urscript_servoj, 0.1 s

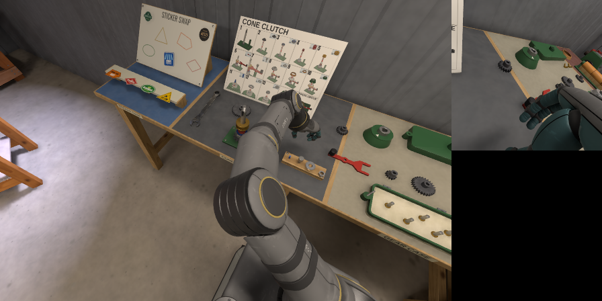R joints -86 53 -73 96 16 54 86, 496 179 915, 16 8 -98, 45 -89 0, 35, tips 13 17 104, 18 64 105, 4 65 105. Torso joints 500. Base. Camera 0 195 1459, 48 28 -83, 50 -87 0
servoj([-1.5084, 0.9299, -1.2732, 1.6674, 0.2804, 0.9374, 1.5036])
rq_move(144)
set_thumb([0.013, 0.017, 0.104])
set_index([0.018, 0.064, 0.105])
set_middle([0.004, 0.065, 0.105])
set_torso([0.500])
set_base([0.000, 0.000, 0.0000])

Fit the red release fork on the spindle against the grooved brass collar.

servoj([-1.3172, 0.9919, -1.2412, 1.5527, 0.2992, 1.0928, 1.5360])
rq_move(146)
set_thumb([0.013, 0.016, 0.104])
set_middle([0.004, 0.064, 0.105])
